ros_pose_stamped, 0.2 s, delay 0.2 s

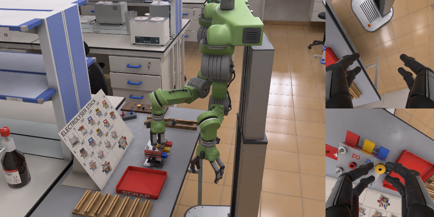R 347 131 121, 7 2 -100, -25 97 0, 26, tips 18 -21 146, 18 21 147, -18 20 146, -18 -20 146. L 113 348 131, 0 0 -100, -83 56 0, 93, tips 18 54 147, 18 -54 147, -18 -55 146, -18 55 147. Base. Camera 180 1517 1076, 8 -88 -48, -100 -8 -4
right_pose: {position: {x: 0.3465, y: 0.1305, z: 0.1208}, orientation: {x: -0.128, y: 0.991, z: 0.004, w: 0.036}}
right_gripper: {position: 0.0257}
right_thumb: {thumb_x: 0.0181, thumb_y: -0.0209, thumb_z: 0.1462}
right_index: {index_x: 0.0184, index_y: 0.0208, index_z: 0.1465}
right_middle: {middle_x: -0.0184, middle_y: 0.0203, middle_z: 0.1462}
right_ring: {ring_x: -0.0184, ring_y: -0.0203, ring_z: 0.1463}
left_pose: {position: {x: 0.1131, y: 0.3476, z: 0.1308}, orientation: {x: 0.470, y: -0.882, z: 0.000, w: 0.001}}
left_gripper: {position: 0.0926}
left_thumb: {thumb_x: 0.0184, thumb_y: 0.0542, thumb_z: 0.1466}
left_index: {index_x: 0.0184, index_y: -0.0544, index_z: 0.1467}
left_middle: {middle_x: -0.0184, middle_y: -0.0546, middle_z: 0.1465}
left_ring: {ring_x: -0.0184, ring_y: 0.0548, ring_z: 0.1465}
base: {forward: 0.0000, left: 0.0000, turn_left: 0.000}

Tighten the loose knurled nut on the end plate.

right_pose: {position: {x: 0.3408, y: 0.1384, z: 0.1215}, orientation: {x: -0.578, y: 0.815, z: 0.020, w: 0.029}}
right_gripper: {position: 0.0255}
right_thumb: {thumb_x: 0.0181, thumb_y: -0.0213, thumb_z: 0.1467}
right_index: {index_x: 0.0184, index_y: 0.0214, index_z: 0.1465}
right_middle: {middle_x: -0.0184, middle_y: 0.0206, middle_z: 0.1462}
right_ring: {ring_x: -0.0184, ring_y: -0.0206, ring_z: 0.1464}
left_pose: {position: {x: 0.1133, y: 0.3478, z: 0.1307}, orientation: {x: 0.470, y: -0.882, z: 0.000, w: 0.001}}
left_gripper: {position: 0.0929}
left_thumb: {thumb_x: 0.0184, thumb_y: 0.0541, thumb_z: 0.1466}
left_index: {index_x: 0.0184, index_y: -0.0549, index_z: 0.1466}
left_middle: {middle_x: -0.0184, middle_y: -0.0551, middle_z: 0.1464}
left_ring: {ring_x: -0.0184, ring_y: 0.0555, ring_z: 0.1464}
